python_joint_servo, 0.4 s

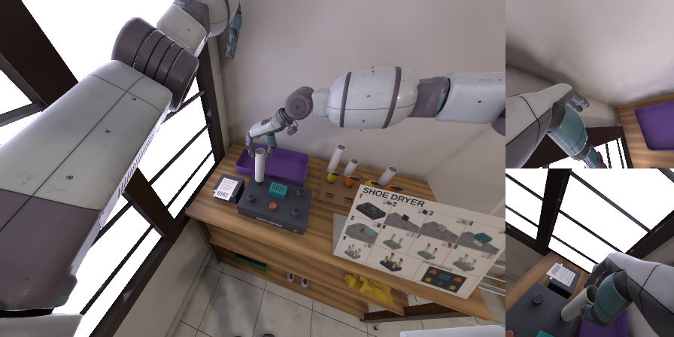R joints 110 45 -110 107 98 -39 -9, 651 -61 260, 0 0 -100, 41 91 0, 33, tips 21 31 153, 34 83 154, 8 84 154. L joints 106 -5 -36 29 22 -101 13, 924 47 550, -26 22 -94, -96 -4 26, 119, tips 21 14 152, 30 -130 154, 6 -130 154. Torso joints 550. Base. Camera 132 -4 711, 69 -3 -72, -5 -100 0
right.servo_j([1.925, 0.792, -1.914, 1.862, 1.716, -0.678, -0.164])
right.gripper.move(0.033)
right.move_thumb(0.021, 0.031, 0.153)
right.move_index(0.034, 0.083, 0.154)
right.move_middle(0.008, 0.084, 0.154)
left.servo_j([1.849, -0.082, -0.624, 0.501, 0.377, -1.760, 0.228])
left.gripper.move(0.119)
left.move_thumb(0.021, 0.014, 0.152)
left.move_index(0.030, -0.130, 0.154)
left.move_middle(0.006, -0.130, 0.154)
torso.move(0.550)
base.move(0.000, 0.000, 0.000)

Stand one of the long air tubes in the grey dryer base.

right.servo_j([1.897, 0.790, -1.919, 1.857, 1.689, -0.659, -0.163])
right.gripper.move(0.018)
right.move_thumb(0.023, 0.050, 0.148)
right.move_index(0.033, 0.072, 0.152)
right.move_middle(0.008, 0.075, 0.150)
left.servo_j([1.849, -0.082, -0.625, 0.502, 0.377, -1.761, 0.228])
left.move_thumb(0.021, 0.013, 0.152)
